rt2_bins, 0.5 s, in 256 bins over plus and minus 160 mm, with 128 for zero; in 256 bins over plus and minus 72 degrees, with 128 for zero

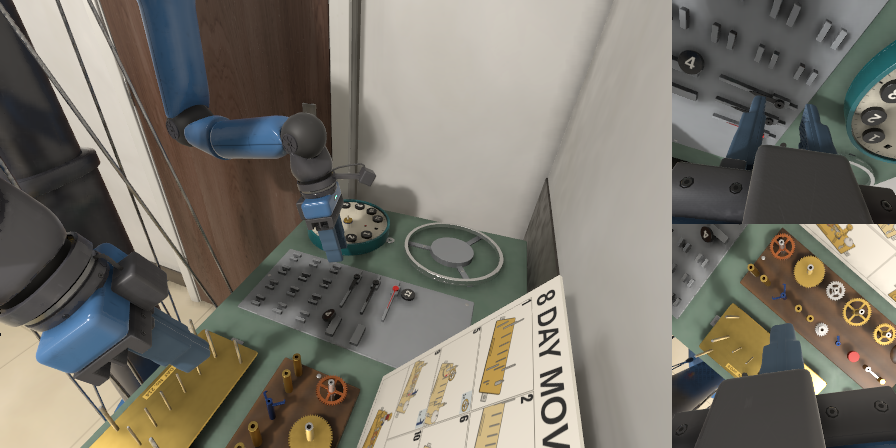R 344 -219 190, 34 31 -89, 67 -74 0, 0. L 391 120 72, 26 -5 -97, -10 99 -8, 34. Base. Camera 545 -371 477, -25 79 -56, 96 29 -2

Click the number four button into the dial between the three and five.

0 128 128 128 128 128 128 255 126 54 118 134 103 106 162 128 128 128
